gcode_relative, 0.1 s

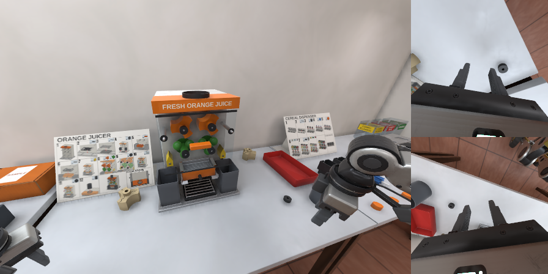R 352 -340 193, 15 0 -99, -65 75 -10, 42. L 335 407 98, 15 2 -99, -73 68 -9, 44. Base. Camera 132 -9 537, 90 -8 -42, -9 -100 0

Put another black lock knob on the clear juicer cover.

T2 G91 G1 X-9.6 Y17.5 Z-8.5 A-0.7 B2.1 C3.9 S43.6
